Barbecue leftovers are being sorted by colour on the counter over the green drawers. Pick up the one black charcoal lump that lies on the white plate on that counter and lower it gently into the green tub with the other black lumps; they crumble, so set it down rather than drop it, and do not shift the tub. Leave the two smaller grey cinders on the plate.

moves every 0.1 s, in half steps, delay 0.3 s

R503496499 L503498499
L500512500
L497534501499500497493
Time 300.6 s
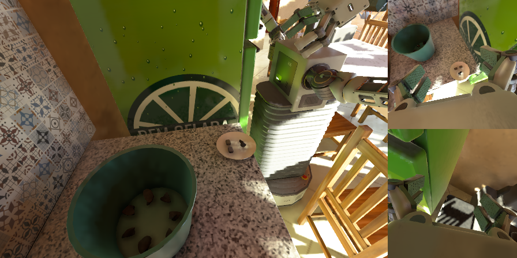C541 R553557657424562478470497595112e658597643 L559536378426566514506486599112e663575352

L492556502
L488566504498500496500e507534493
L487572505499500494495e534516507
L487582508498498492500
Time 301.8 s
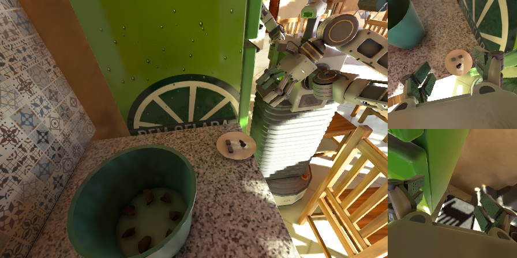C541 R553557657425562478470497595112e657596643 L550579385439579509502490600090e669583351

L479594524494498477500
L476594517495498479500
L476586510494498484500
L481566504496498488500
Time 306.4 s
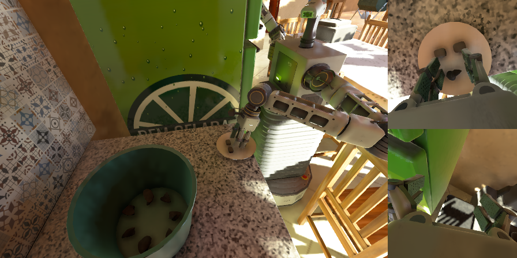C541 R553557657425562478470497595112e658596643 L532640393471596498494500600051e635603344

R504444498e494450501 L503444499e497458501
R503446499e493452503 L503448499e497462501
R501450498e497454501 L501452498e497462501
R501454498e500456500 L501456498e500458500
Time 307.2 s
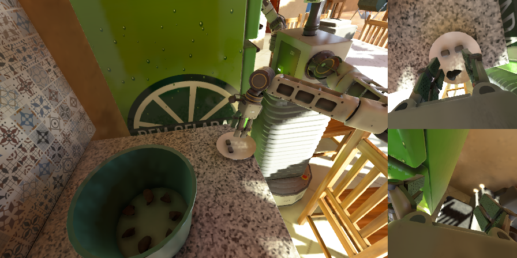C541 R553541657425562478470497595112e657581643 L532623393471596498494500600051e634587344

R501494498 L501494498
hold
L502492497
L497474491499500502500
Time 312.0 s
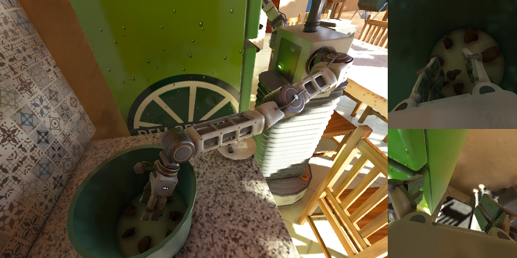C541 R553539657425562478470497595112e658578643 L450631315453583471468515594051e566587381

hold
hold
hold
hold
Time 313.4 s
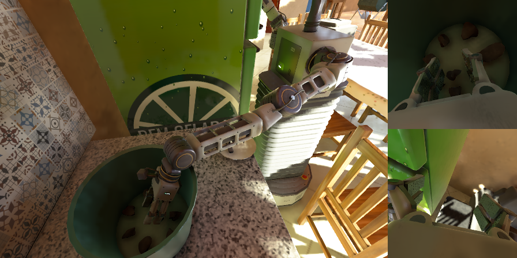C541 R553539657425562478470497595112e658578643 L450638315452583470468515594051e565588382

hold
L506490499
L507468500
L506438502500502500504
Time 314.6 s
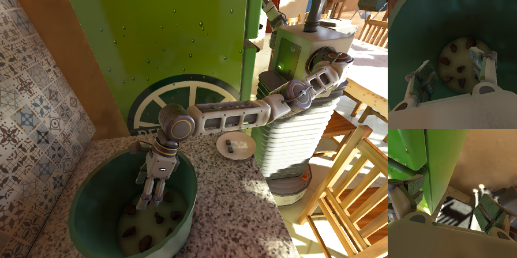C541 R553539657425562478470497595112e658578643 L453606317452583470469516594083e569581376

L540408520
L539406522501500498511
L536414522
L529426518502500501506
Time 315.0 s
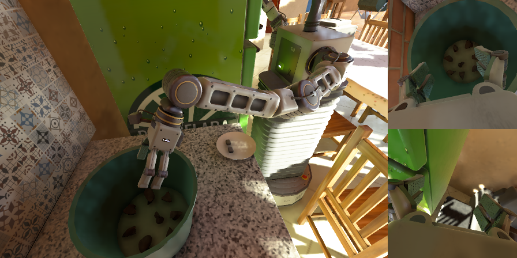C541 R553539657425562478470497595112e658578643 L459589321452583470469516594099e572579373

L523444513
L514466507
L508484503
hold
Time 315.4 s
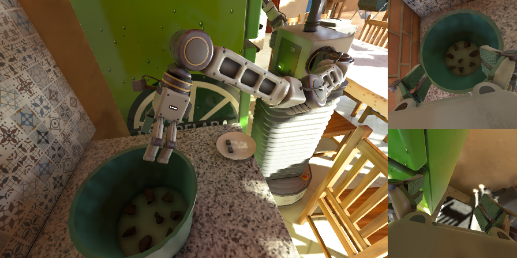C541 R553539657425562478470497595112e658578643 L465571325452583471469515594112e575573371

L503500499
hold
hold
hold
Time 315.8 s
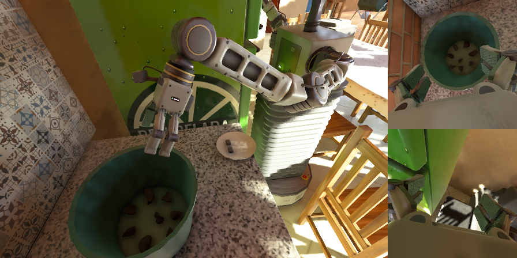C541 R553539657425562478470497595112e658578643 L466569325452583471469515594112e575573371

hold
hold
hold
hold
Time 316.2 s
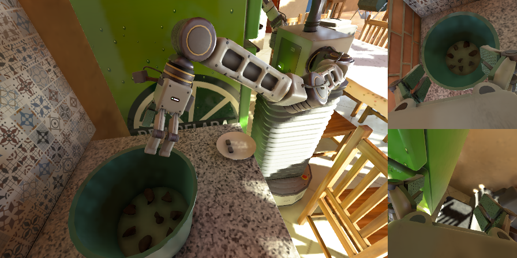C541 R553539657425562478470497595112e658578643 L466569326452583471469515594112e575573371

hold
hold
hold
hold
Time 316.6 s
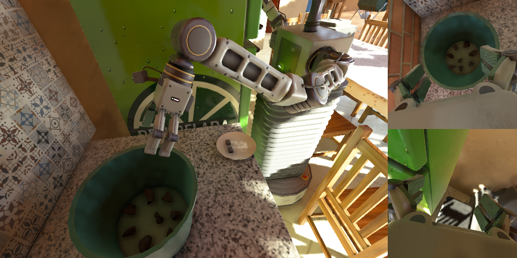C541 R553539657425562478470497595112e658578643 L466569325452583471469515594112e575573371

done
